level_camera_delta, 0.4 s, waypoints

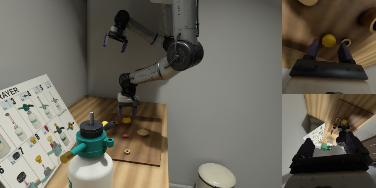R -142 75 1113, -16 91 -39, 92 28 29, 94. L -40 381 903, 0 100 0, -97 0 -23, 58. Base. Camera 450, 2 29 96, 100 -8 0

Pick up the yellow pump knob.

R500500500 L500534500500500500500 B500500500
